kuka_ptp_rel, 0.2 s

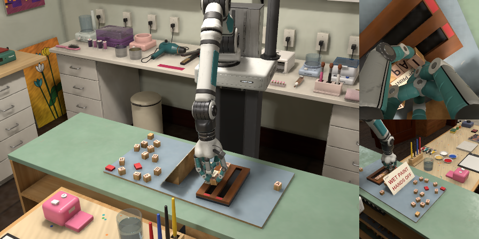R joints -9 45 99 15 28 94, 633 124 58, 12 14 -98, -13 -98 -16, 18, tips 0 -26 148, -14 4 119, 6 10 148, -7 11 148, 20 7 92. Torso joints 723. Base. Camera 1795 496 927, -82 -34 -46, -37 93 -4

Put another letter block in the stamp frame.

PTP_REL {A1 0.13, A2 0.34, A3 -0.02, A4 0.20, A5 -0.30, A6 -0.34}
GRIP(3.0)
